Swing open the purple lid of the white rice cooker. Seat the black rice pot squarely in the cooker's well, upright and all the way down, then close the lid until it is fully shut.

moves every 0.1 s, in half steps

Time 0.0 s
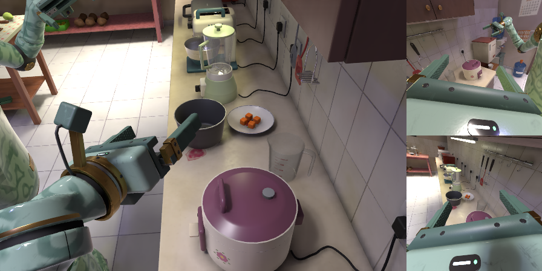C539 R480568343537516591588462471110e416617282 L414561457568507427430535438110e333615507

hold
R500498502
R497496505502498500500
R493492515506496501500e498498498
R491486525512494502500e495496493 L498498500
R487482534518490504500e495494493
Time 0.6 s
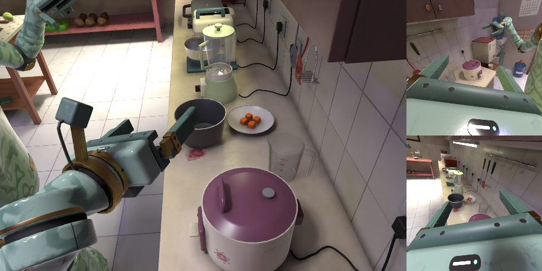C539 R479566346535512593589464472110e416616281 L414561457568507427430535438110e333615507

R481478541523488507500e493494493
R479472545526488512500e494492491
R476468548531486517500e494490489
R476466548538484524500e494490489
R480466545544484534500e492490488
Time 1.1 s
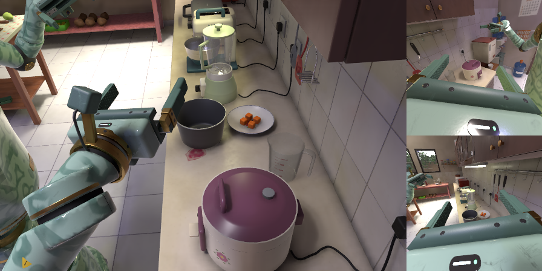C539 R473559359522490597596485476110e415613279 L414561457568507427430535438110e333615507

R488468540546486542500e492490488
R497474532547490550500e492488488
R509484526547494559500e491488486
R522500521547496569500e490488488
R536522516543500576500e492486488
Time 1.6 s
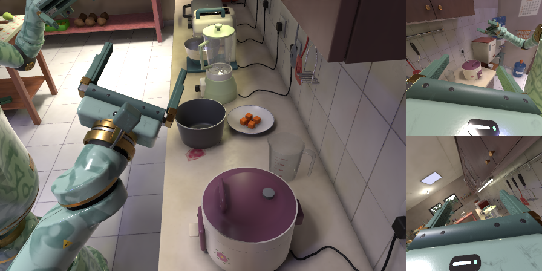C539 R474554368528461588590543490110e413609275 L414561457568507427430535438110e333615507

R547548512538506583500
R549574508531510586500
R546596505523514586500
R536618503517516587500e497480487
R522634501509518586500e496486491
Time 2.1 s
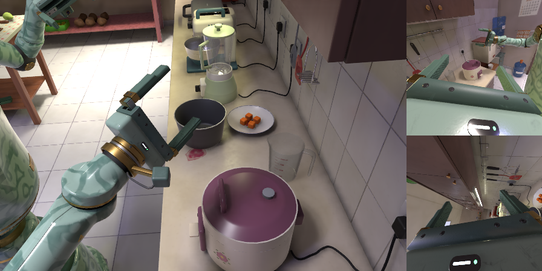C539 R487576370564478573529596504110e411605272 L414561457568507427430535438110e333615507

R507642495502520580500e498484491
R489642492495520573500e498482489
R476632487493518566500e500484492
R466618485490516557500e502484492
R462600484488512549500e502486492
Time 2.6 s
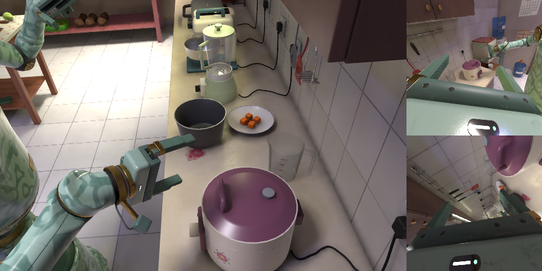C539 R483613368575528560464593502110e410602269 L414561457568507427430535438110e333615507

R464580484488510538500
R470558486490508529500
R480538490492504519500
R489518496496502509500
hold
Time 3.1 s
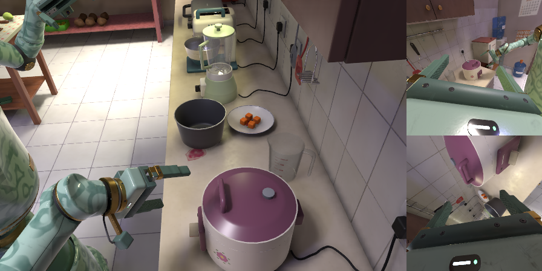C539 R476628365569549553443582498110e410601269 L414561457568507427430535438110e333615507

R500498500
hold
hold
hold
R509516506496506501467
R520532512492512500500
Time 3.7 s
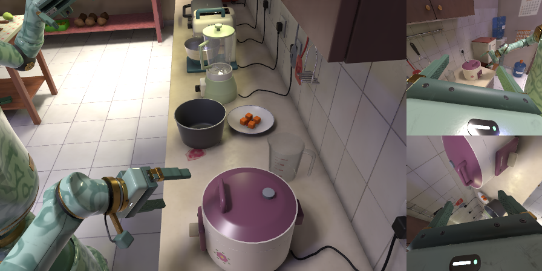C539 R477629365570551551442582498103e411602270 L414561457568507427430535438110e333615507

R529542518488516500500
R529548520488518500500
R525542519490516500500
R517532516492512500500
R509516508494506499500
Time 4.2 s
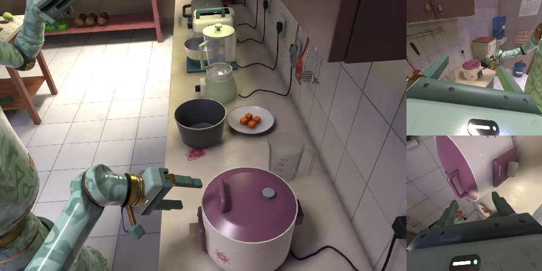C539 R484641370576555534442582498077e414620285 L414561457568507427430535438110e333614507

R502504500498502500500
hold
hold
R508508500
R518518500
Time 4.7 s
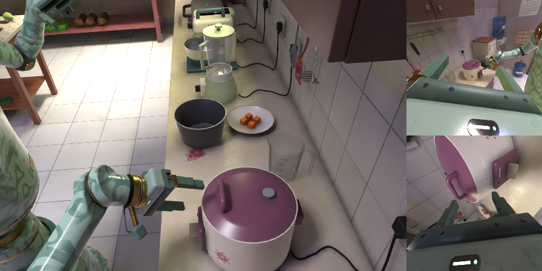C539 R486642370577555534443582498077e414621286 L414561457568507427430535438110e333615507

R522520501
R522520501
R525518499
R525516499
R520514500
